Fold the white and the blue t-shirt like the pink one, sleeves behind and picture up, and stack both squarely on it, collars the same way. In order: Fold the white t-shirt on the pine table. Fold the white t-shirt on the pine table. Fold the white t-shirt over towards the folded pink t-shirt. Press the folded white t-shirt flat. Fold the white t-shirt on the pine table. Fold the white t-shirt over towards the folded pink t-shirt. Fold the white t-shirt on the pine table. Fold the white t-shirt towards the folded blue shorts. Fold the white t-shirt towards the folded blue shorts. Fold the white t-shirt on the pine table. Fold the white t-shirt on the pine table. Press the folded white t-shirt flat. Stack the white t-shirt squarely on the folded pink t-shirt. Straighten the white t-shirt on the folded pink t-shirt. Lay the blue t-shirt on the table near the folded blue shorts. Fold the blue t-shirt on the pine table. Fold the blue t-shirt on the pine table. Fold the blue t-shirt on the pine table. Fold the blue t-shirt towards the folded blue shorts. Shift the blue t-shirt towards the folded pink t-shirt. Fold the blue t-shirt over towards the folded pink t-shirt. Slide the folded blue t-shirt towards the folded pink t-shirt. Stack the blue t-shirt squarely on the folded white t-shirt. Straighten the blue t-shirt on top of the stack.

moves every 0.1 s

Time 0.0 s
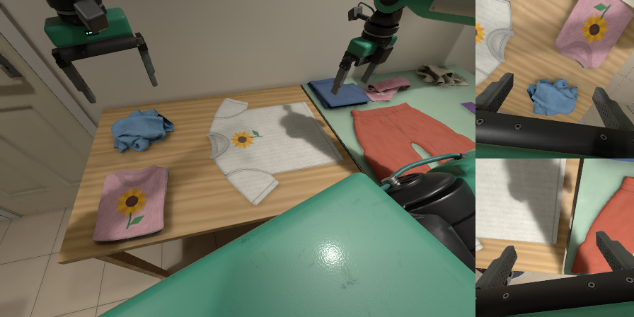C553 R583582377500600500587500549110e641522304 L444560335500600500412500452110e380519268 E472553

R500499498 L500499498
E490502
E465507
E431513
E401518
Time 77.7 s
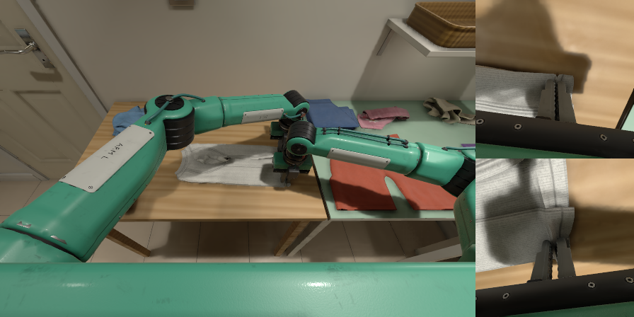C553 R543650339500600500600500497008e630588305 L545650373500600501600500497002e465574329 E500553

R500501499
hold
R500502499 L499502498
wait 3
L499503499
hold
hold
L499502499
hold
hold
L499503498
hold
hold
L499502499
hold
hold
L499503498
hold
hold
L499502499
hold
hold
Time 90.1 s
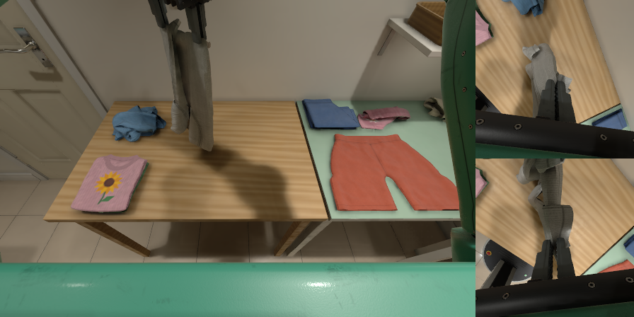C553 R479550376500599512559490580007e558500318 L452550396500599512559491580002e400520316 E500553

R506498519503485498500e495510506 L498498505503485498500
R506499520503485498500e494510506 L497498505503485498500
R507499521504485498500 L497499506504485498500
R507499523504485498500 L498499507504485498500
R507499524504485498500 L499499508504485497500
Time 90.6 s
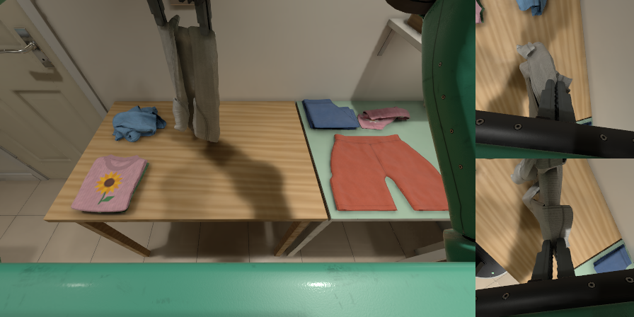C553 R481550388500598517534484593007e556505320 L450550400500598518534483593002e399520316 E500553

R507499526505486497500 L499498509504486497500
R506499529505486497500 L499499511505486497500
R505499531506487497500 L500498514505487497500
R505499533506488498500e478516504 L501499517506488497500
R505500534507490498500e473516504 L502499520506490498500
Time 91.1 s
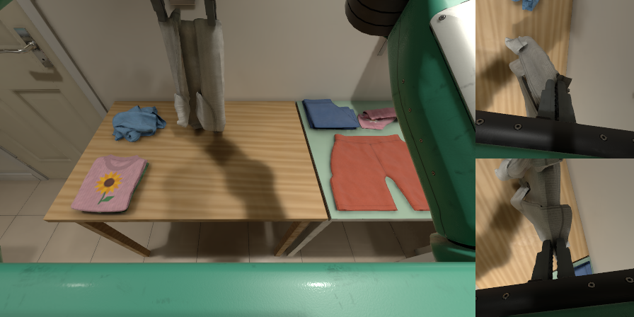C553 R483550405499597526510474596007e549511323 L450550408500596527510474596002e401520316 E500553

R504499534507492498500 L502499523507491498500
R503500534508493498500 L503499525507492498500
R502500528507494498500 L502500521506494498500
R502500516 L502500513504497499500
R502500507503499499500 L501499506503499500500
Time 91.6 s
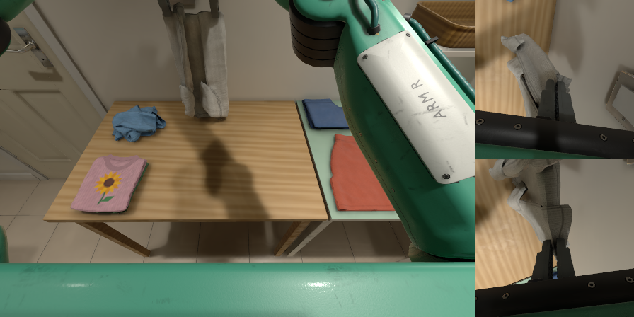C553 R484550419499594535500465594007e533522322 L450550419500594535499465594002e407522319 E500553

R504503502502499499500 L502498503502499500500
R505503501 L503498503502499500500
R505500502502500500500 L503499503
R501498499
hold
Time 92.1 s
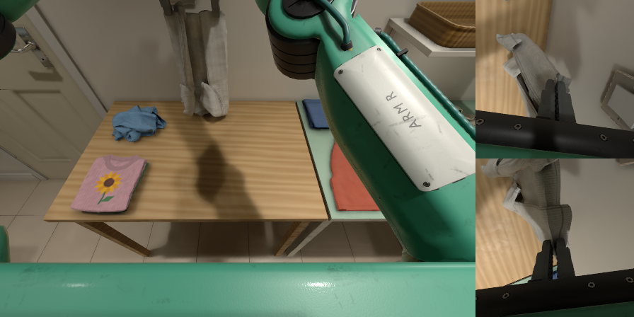C553 R484551422499593537498463593007e526526321 L450551421499593537498463593002e408522320 E500553

L501498498
hold
hold
hold
L503499498
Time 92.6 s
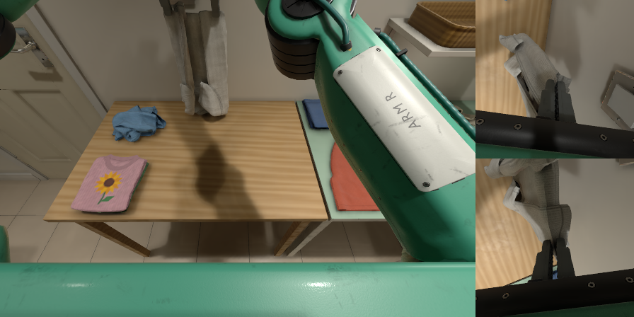C553 R484551422499593537499463593007e526526321 L450550421499593537498463593002e408522320 E500553

hold
hold
hold
hold
hold
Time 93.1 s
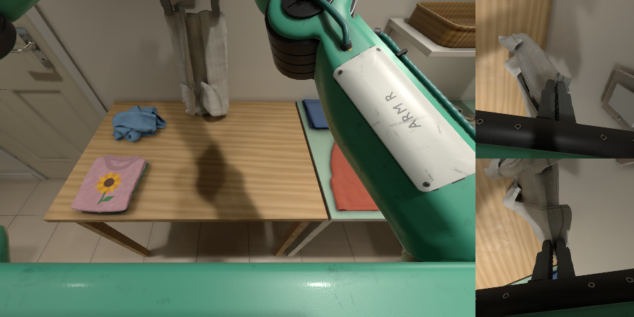C553 R484551422499593537499463593007e526526321 L451550421499593537498463593002e408522320 E500553

hold
hold
hold
hold
hold
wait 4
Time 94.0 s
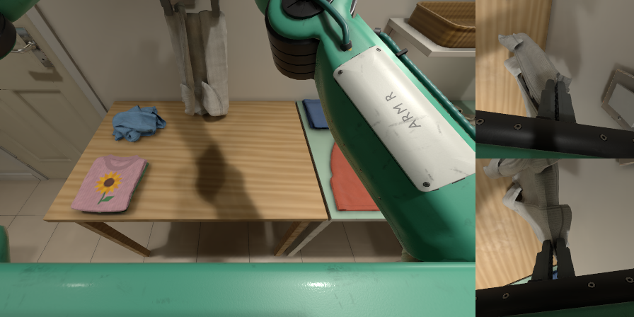C553 R484551422499593537499463593007e526526321 L451550421499593537498463593002e408522320 E500553

hold
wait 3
R502501492 L501501494
R502505486 L502504488
R504508478500499500500 L502508482
R503511473 L502511477500499499500
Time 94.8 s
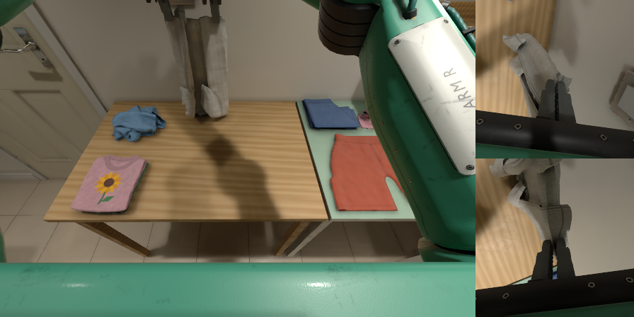C553 R484554416500593538498462593007e541518324 L451553415499593537498463593002e403522318 E500553

R501513472 L501514475500499499500
R500515473 L500516476
R500516475499500501500 L500517477
R501517477 L500518478
R500518478 L499518479
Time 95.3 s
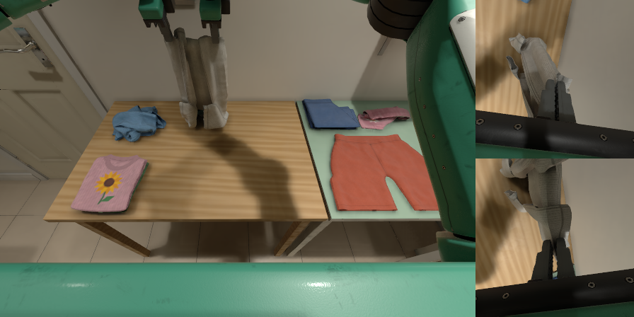C553 R484563404499593537498463593007e558513325 L451563404499593538497462593002e392526313 E500553

R499519478499500500500 L499519479
R498519479 L498519479499500500500
R498520479499499500500 L498520480
R498520480e504502501 L498520480499500500500
R498519480499500500500 L498520480
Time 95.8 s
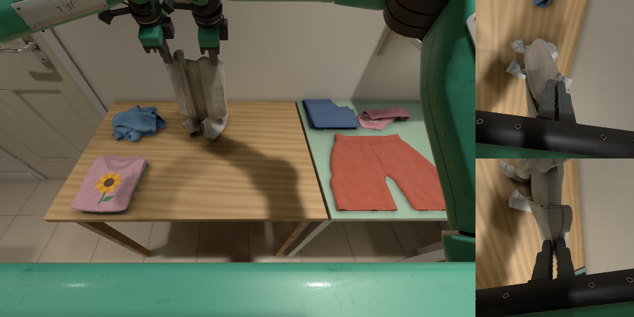C553 R483574394499593536497464593007e563513325 L449573394499593537497463593002e383530309 E500553

R498518479 L497519480499500500500
R498519478499500500500 L498518479
R498519478 L498519479e489505493
R498519479499500500500 L498519479
R498518479 L498518479499500500500
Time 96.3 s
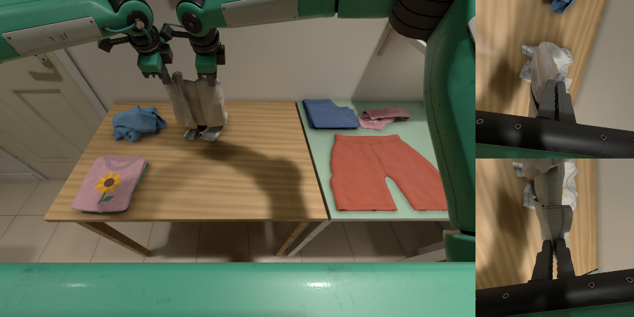C553 R481584383499594535497465594007e565514326 L448584383499593536497464593002e376533305 E500553

R498519479499500500500 L498518479
R498519479e499502501 L498518479
R498519478 L498519479
R498518478499500500500 L498519479499500500500
R499518479 L498519479
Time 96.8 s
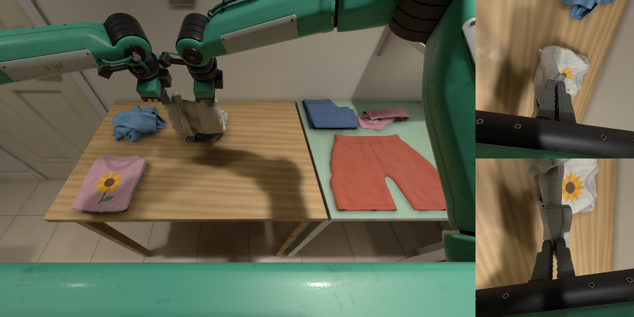C553 R480595373499594534498466594007e566515326 L446595373499594535497465594002e371538301 E500553

R500519479 L500519479
R500519478499500500500 L500519479499500500500
R500518479e497504501 L500518479
R500518479499500500500e496503501 L501518479499500500500e495506496
R501518479499500500500e496504502 L501519479
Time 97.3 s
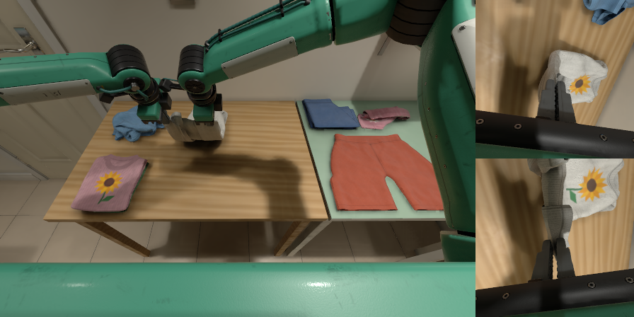C553 R480605362500594533498467594007e565516327 L446605362500594534497466594002e367542297 E500553

R501519478 L501519479499500500500
R501519479498500500500 L501520479
R501519479498500500495 L500519479498500500500
R501519479 L500519479
R501519478499500500500 L501519479499500500500
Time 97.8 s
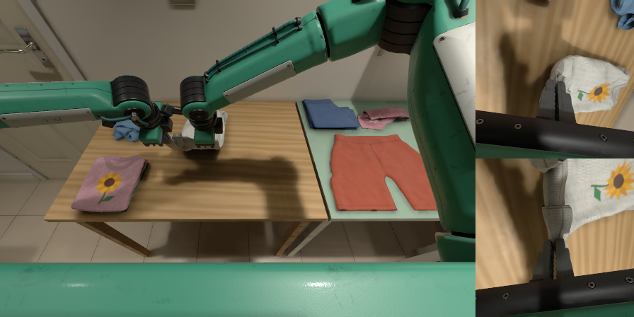C553 R480616352499595531498469595005e563519328 L446616352500595532497468595002e364547295 E500553

R501519479498500500500e493507502 L501519479499500500500
R501519479 L501519479498500500500e498508498
R501519479498500500500 L501519479498500500500e499506499
R501519478 L501519479498500500500
R501519479498500500500 L501519479498500500500
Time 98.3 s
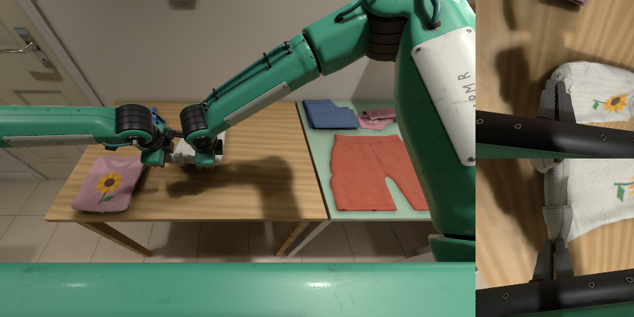C553 R480627341499596528498472596005e559523329 L446627341500596529498471596002e362551293 E500553

R501520479498499500500 L501520479498500500500
R501519479498499500500 L501520479498500500500
R501519479498500500500 L501520480498500500500
R501519479497500500500 L501519480498500500500e498521496
R501520479497500500500 L501520479497500500500e496529493
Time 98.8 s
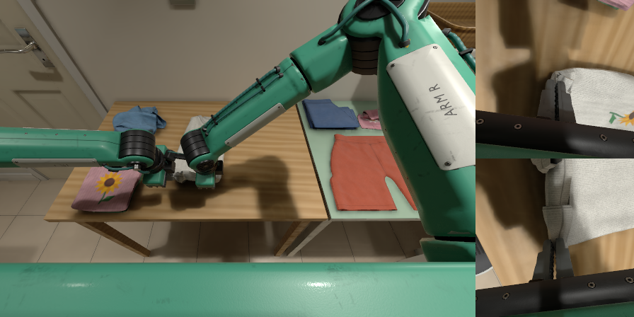C553 R480638330500597524497476597005e555529331 L447638331500597525498475597002e361559292 E500553

R501520480497500500500 L501520479497499500500e496533491
R501519480497500500500 L501519480498500500500e498530491
R501516483 L501516484498500500500e500521494
R501511488498500500500 L501511488e501514496
R501505494 L501505494499500500500e500509497
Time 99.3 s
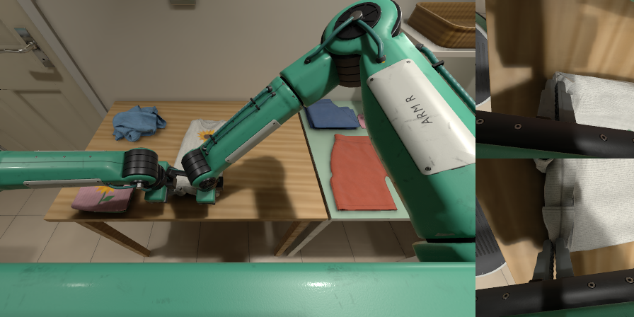C553 R480646323500598520498480598005e552535332 L447647323500598521497479598002e360571288 E500553

R501501497 Le500503499
R501500498
L501499499
hold
R501500499500500500510 L501499499500500501512
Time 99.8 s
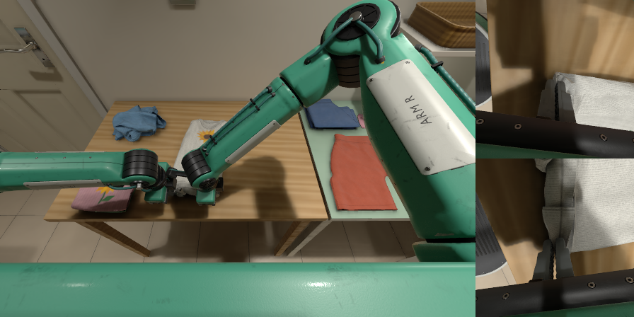C553 R480646322500598520498480598006e551536332 L447647323500598521497479598003e360572288 E500553

R501499499500500500509
R501498500500500500507 L501497499500500500510
R501496500
R501496499 L501496499
R501495496 L501495497
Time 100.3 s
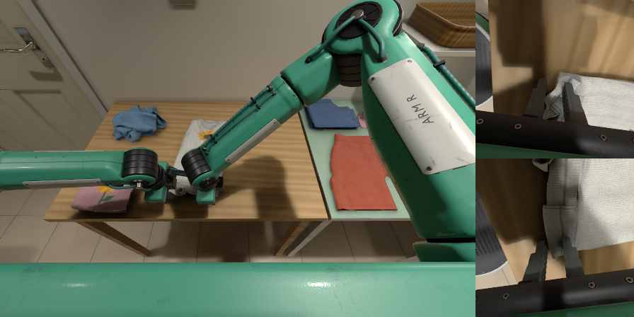C553 R480645322500598520498480598022e552535332 L447646323500598521498479598022e360572288 E500553

R501492494 L501491494
R501484495e500488497 L501484495
R501479498 L500479498
R501484499 L501485499
R501494499 L501494499
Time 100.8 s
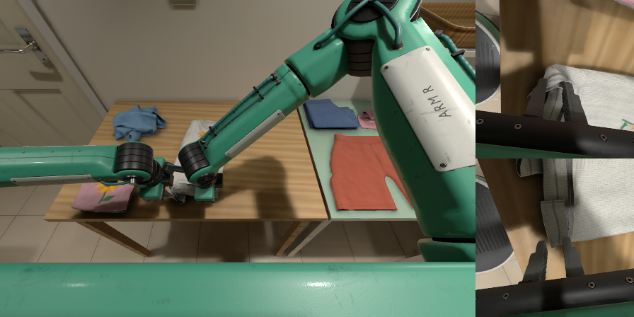C553 R480639321500598520498480598022e553530331 L447639321500598521498479598022e359569287 E500553

hold
hold
L501499499
hold
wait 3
R503492504499500500500 L499491504498500500500
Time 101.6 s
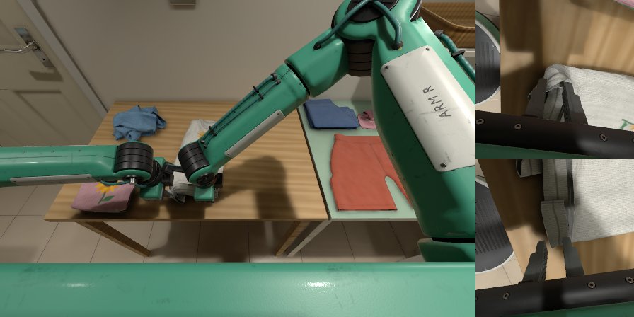C553 R480638321500598520498480598022e553530331 L447639321500598520498480598022e359569287 E500553

R505483511497500501500 L498483510496500500500
R507475521495500501500 L496475518495500500500
R508473528494500500500 L496471525493500501500
R508476535493500500500 L497475532493500501500
R509484539493500500507e522506502 L499482537493500500506
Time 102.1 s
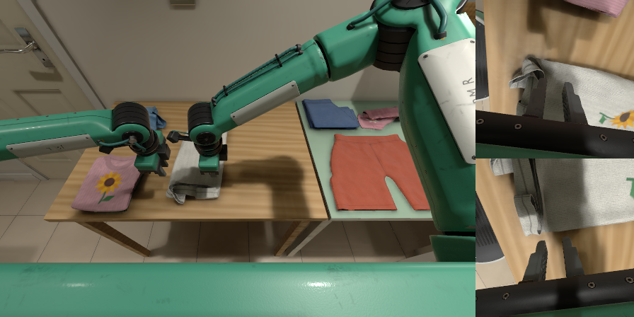C553 R484627335500600509498491600022e565527331 L444627334500600509498491600024e360563290 E500553

R509490542494500500500e516509502 L499489541494500500500
R508492543496500500514e511512503 L500491543495500500508
R507494544496500500500e507513503 L500494543496500500500
R507495542497500501504 L500495543497500500504
R506497534498500500500 L500497535
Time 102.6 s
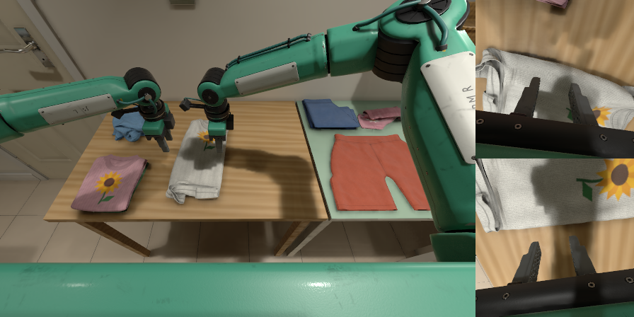C553 R487623358500600501498499600040e571533332 L444623357500600500498500600040e368561300 E500553

R504498524499500500500 L501498525
R502499512 L501499512500500501500
L500499503
hold
hold
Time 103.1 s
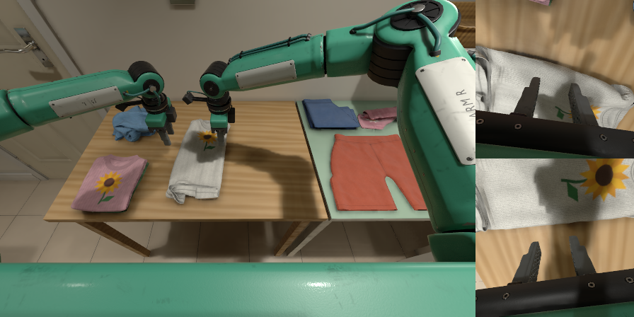C553 R488623363500600500498500600040e571535333 L443623362500600500498500600040e371561303 E500553

R500499496501503500505 L502500499
R500499492501507500513 L503501499
R499500487502512500500 L504503499500501500500
R498500484502516500508e496491498 L504504499501502500500
R497501483502517500500e495490498 L504505498
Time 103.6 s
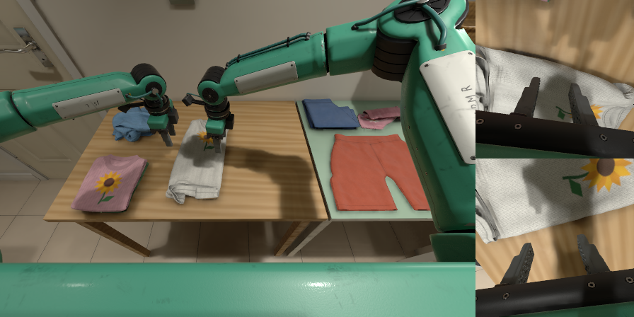C553 R487624357500600503517497599061e570533332 L445625362500600500500500600040e372562304 E500553

R497501483502517501507e495491498 L504505498500501500500
R496502484502517501500e493495499 L505506499500502500500
R496502485502517501506e493496499 L505506499
R496503485502517501500e492496499 L505506499500501500500
R495503485502517501506e491496499 L504506499500501500500
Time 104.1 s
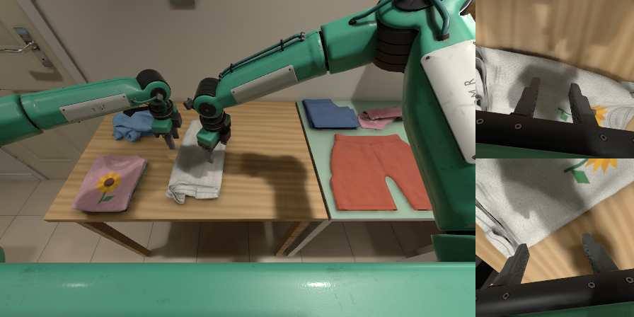C553 R484625350499600507547494588080e567528331 L447629362500600500502500600040e373564305 E500553

R495504486501517501500e490497499 L504506499
R494504487501517501504 L503506499501501500500
R494505488502517501500 L503507499
R494505488502517501503 L503508499500501500500
R494505488502517502500 L503508498
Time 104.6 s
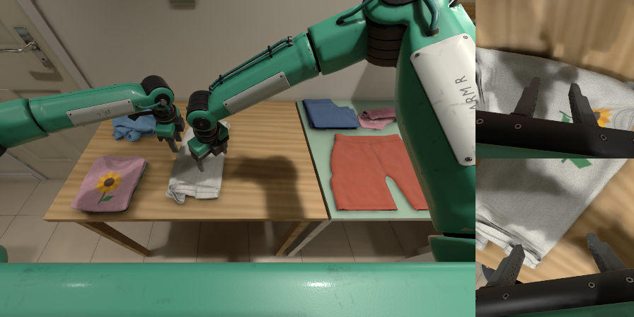C553 R481628343500599510572493569087e561525330 L448633362500600500504500600040e374566306 E500553

R494505490502517502500 L503508498500501500500
R493506490501516502500 L503508499
R492507490501516502503e485500499 L503508499500501500500
R493507491502517502500 L502508499
R493507491502517502500 L502508499
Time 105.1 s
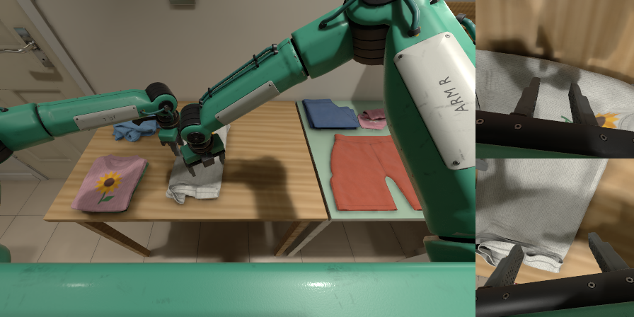C553 R477632339500599514590494543090e554524329 L449638362500600500505500600040e375568306 E500553

R492508492501517502500 L502509499
R492509493501517502500 L503509499
R491512493502517503500 L502510500
R490514493502517503500e487514502 L501510500
R489516494501517503500e491523505 L501511499
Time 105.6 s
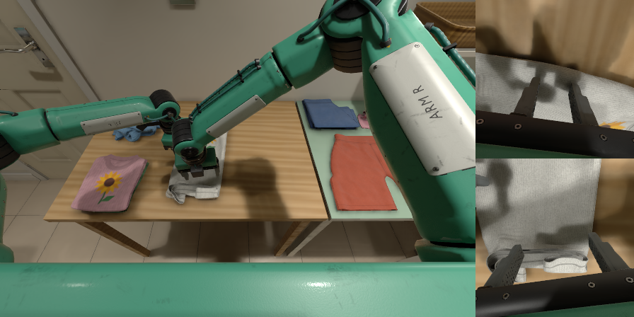C553 R471639335500599516599498513090e547527329 L450644362500600500505500600040e376571307 E500553

R488517495501516502500e494531507 L502510499
R491515496501513502500e496528506 L502508499
R493510497501509502500e498521504 L501506499
R497504498501505501500e499511502
hold
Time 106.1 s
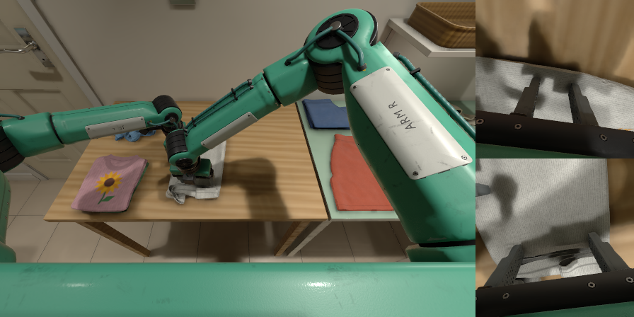C553 R467645334500598517600501495090e545539331 L450648362500600500505500600040e377573307 E500553

hold
hold
L500500499
L500501499
L501501499
L501501499
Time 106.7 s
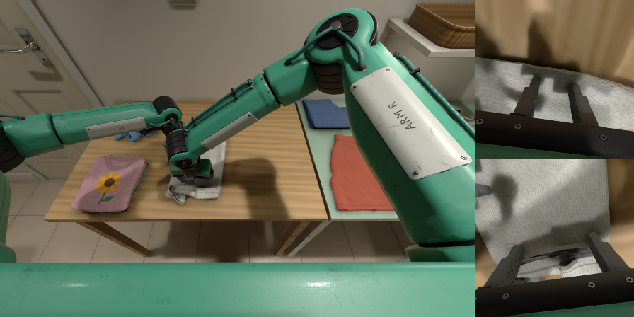C553 R467645334500598517600501495090e545539331 L450648362500600500505500600040e377573307 E500553

L501502499
L501502499
L501502499
hold
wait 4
R500502499
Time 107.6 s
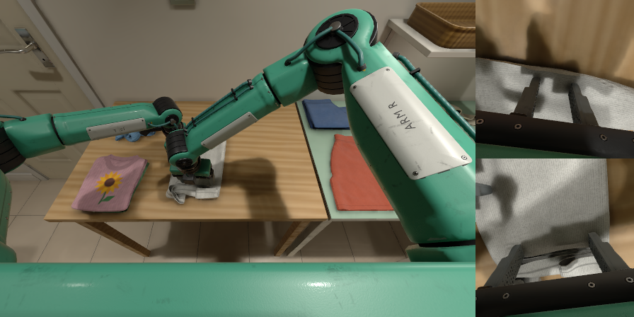C553 R467645334500598517600501495090e545539332 L450649362500600501505499600040e377573307 E500553

R500505499
R501508497e501511502
R501508493e503515503
R500505489e502513502
R499501487e501509501
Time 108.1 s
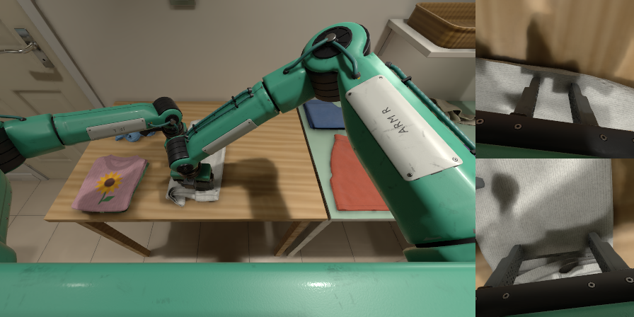C553 R467648332500598517600501495090e545543332 L450649362500600501505499600040e377573307 E500553

R499500486e501507501
R500499486e497504500
R500499485e495499499
R500499486e495501499
R500500486e496500499
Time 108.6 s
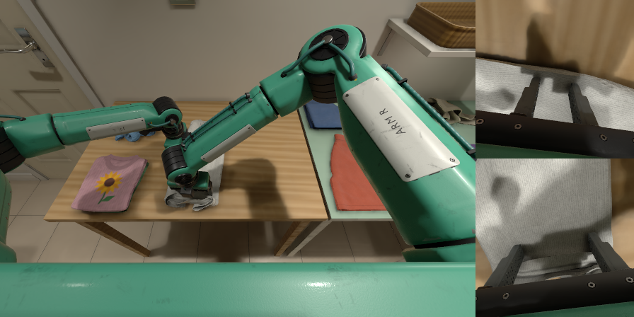C553 R467648325500598518600501495090e544544332 L450649362500600501505499600040e377573307 E500553

R500500486e495502499
R500499486
R500499485
R500499485
R500499485
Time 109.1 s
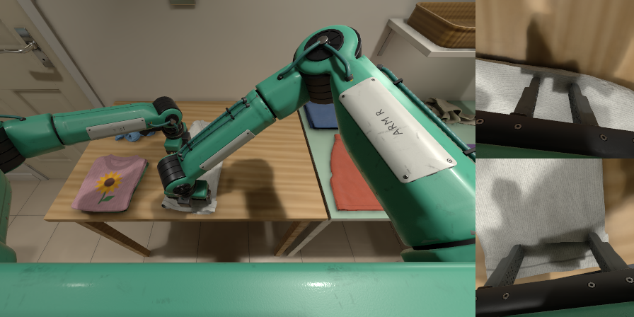C553 R466648317500598518600501495090e541544332 L450649362500600501505499600040e377573307 E500553

R500499485
R500498486e500508501
R500496488e503511502
R501493491e505508502
R502490495e505500501
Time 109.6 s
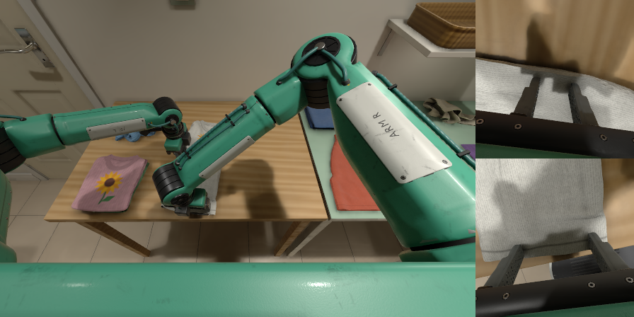C553 R466647311500598518600501495090e541547332 L450649362500600501505499600040e377573307 E500553

R502487499e506495501
R503486501
R503486501
R503489501
R503492501
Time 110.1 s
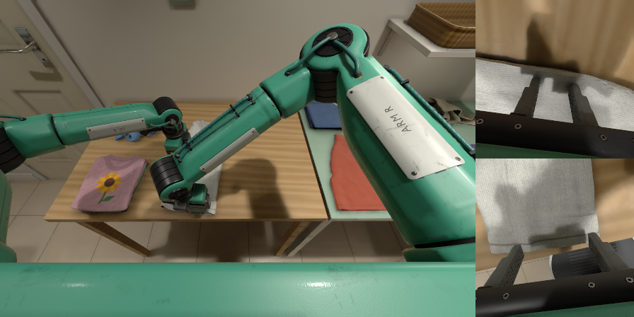C553 R467641311500598518600501495090e544543332 L450649362500600501505499600040e377573307 E500553

R502496500
R501498499
hold
hold
R505498502500496500500
R510497504500492499493
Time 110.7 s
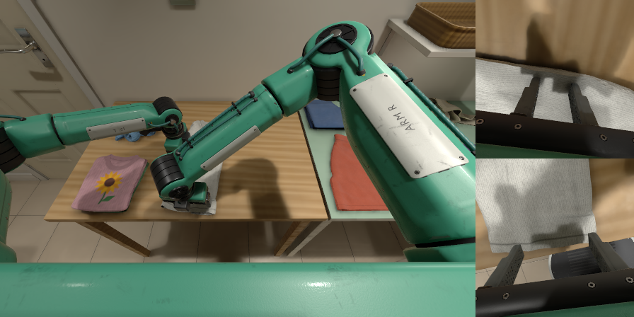C553 R468640312499598517600501497090e546542332 L450649362500600501505499600040e377573307 E500553

R516496508499488498500
R519495511498485498495
R520495512498483498500
R519495512499482497496e520492501
R517496513499482497500e517492500
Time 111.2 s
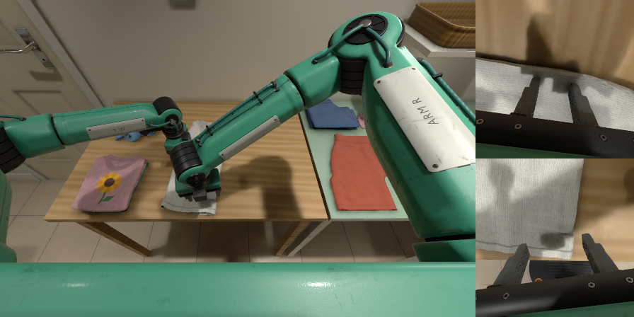C553 R477637318499599515597497525074e556539333 L450649362500600501505499600040e377573307 E500553

R516496515498483498495
R515497515498483498500
R514497516498483498496
R511498516499483498500
R508498516499483498496
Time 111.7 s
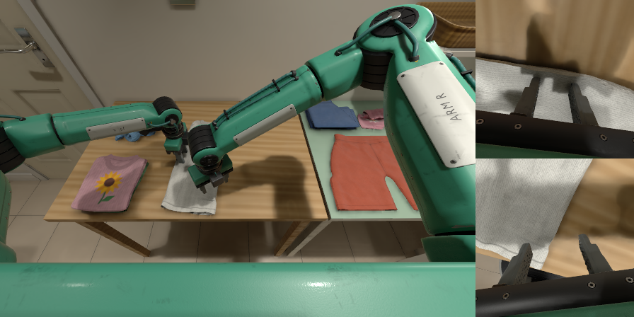C553 R484636326500599511584494554065e565538334 L450649362500600501505499600040e377573307 E500553

R506498517498482499500e509501500
R504499518498482499496
R503500518498483499500
R502500518498483499496
R501500519499482499500
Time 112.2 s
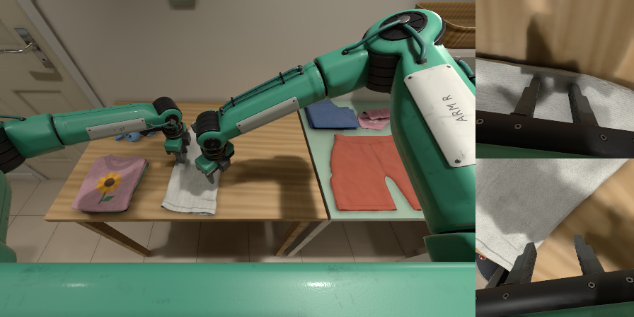C553 R485636336499600507562495578053e569539334 L450649362500600501505499600040e377574307 E500553

R500501520499482499496
R500502521498482499500
R500502522498483499497e499508501
R500503522498483500500e498508501
R500503523499482500496
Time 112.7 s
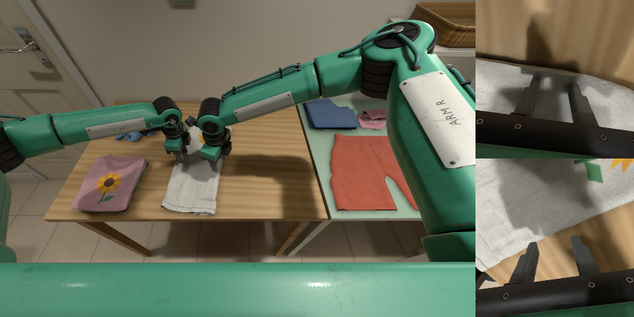C553 R485637348500600503534497594046e570543335 L450649362500600501505499600040e377573307 E500553

R500504524499482500500
R499504524499483500500
R499504520498486500500
R499502515499490500500
R500501507500495500500
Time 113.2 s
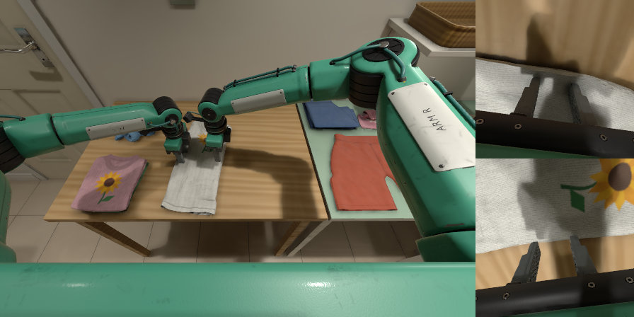C553 R484639359500600500507500600042e568549335 L450649362500600501505499600040e377573307 E500553

hold
hold
R501501499 L500498499
R500503497 L500494498
R498507494 L500491496
